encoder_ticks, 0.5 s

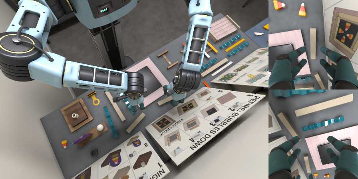R joints 110 29 -126 95 -73 63 72, 488 -130 111, 0 1 -100, -97 25 0, 69, tips 19 -42 131, 19 43 131, -19 44 131, -19 -43 131. L joints 99 2 -125 55 -61 68 35, 569 39 95, 0 0 -100, 99 -16 0, 35, tips 19 26 131, 19 -26 131, -19 -25 131, -19 26 131. Torso joints 782. Base. Camera 616 -210 739, -27 16 -95, 55 84 -1
3302,2374,614,3134,1218,2767,2863,69,19,-42,131,19,43,131,-19,44,131,-19,-43,131,3179,2071,621,2678,1358,2822,2451,35,19,26,131,19,-26,131,-19,-25,131,-19,26,131,782,0,0,2048

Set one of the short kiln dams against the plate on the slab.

3280,2436,639,3067,1208,2816,2450,38,19,-26,132,19,28,131,-19,29,131,-19,-28,131,3179,2071,621,2678,1359,2823,2451,35,19,25,131,19,-25,131,-19,-26,131,-19,26,131,782,0,0,2048
